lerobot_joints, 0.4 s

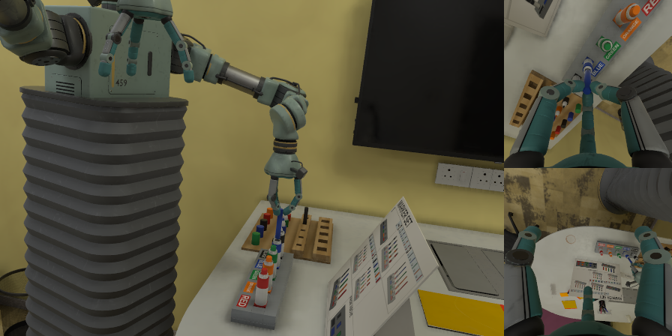R joints 113 52 -80 119 -114 135 112, 377 -243 516, 0 0 -100, 0 100 0, 142, tips 0 -82 147, 71 41 147, -71 41 147. L joints 70 37 -86 105 -141 103 -58, 473 162 193, 3 -1 -100, -7 -100 0, 8, tips 0 12 146, 12 -7 146, -8 -5 146. Torso joints 488. Base. Camera 957 -818 534, -50 84 -21, 85 52 9
{"right_j1.pos": 112.7, "right_j2.pos": 51.8, "right_j3.pos": -80.1, "right_j4.pos": 119.4, "right_j5.pos": -113.8, "right_j6.pos": 135.1, "right_j7.pos": 112.3, "right_grip.pos": 100, "right_thumb_x.pos": 0.0, "right_thumb_y.pos": -81.8, "right_thumb_z.pos": 146.7, "right_index_x.pos": 70.7, "right_index_y.pos": 40.8, "right_index_z.pos": 146.7, "right_middle_x.pos": -70.7, "right_middle_y.pos": 40.8, "right_middle_z.pos": 146.7, "left_j1.pos": 70.0, "left_j2.pos": 36.7, "left_j3.pos": -86.1, "left_j4.pos": 105.1, "left_j5.pos": -141.4, "left_j6.pos": 103.0, "left_j7.pos": -57.5, "left_grip.pos": 6, "left_thumb_x.pos": 0.0, "left_thumb_y.pos": 11.9, "left_thumb_z.pos": 146.2, "left_index_x.pos": 12.5, "left_index_y.pos": -7.0, "left_index_z.pos": 146.4, "left_middle_x.pos": -8.3, "left_middle_y.pos": -5.2, "left_middle_z.pos": 146.3, "t1.pos": 487.7, "forward.pos": 0.0, "left.pos": 0.0, "turn_left.pos": 0.0}

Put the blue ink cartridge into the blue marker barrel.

{"right_j1.pos": 112.7, "right_j2.pos": 51.8, "right_j3.pos": -80.1, "right_j4.pos": 119.4, "right_j5.pos": -113.8, "right_j6.pos": 135.1, "right_j7.pos": 112.3, "right_grip.pos": 100, "right_thumb_x.pos": 0.0, "right_thumb_y.pos": -81.8, "right_thumb_z.pos": 146.7, "right_index_x.pos": 70.7, "right_index_y.pos": 40.8, "right_index_z.pos": 146.8, "right_middle_x.pos": -70.7, "right_middle_y.pos": 40.8, "right_middle_z.pos": 146.8, "left_j1.pos": 68.6, "left_j2.pos": 36.6, "left_j3.pos": -86.3, "left_j4.pos": 104.6, "left_j5.pos": -142.3, "left_j6.pos": 101.5, "left_j7.pos": -57.0, "left_grip.pos": 0, "left_thumb_x.pos": 0.0, "left_thumb_y.pos": 1.0, "left_thumb_z.pos": 141.1, "left_index_x.pos": -1.8, "left_index_y.pos": 0.5, "left_index_z.pos": 138.1, "left_middle_x.pos": 4.6, "left_middle_y.pos": 2.8, "left_middle_z.pos": 138.4, "t1.pos": 487.7, "forward.pos": -0.2, "left.pos": 0.1, "turn_left.pos": 0.0}
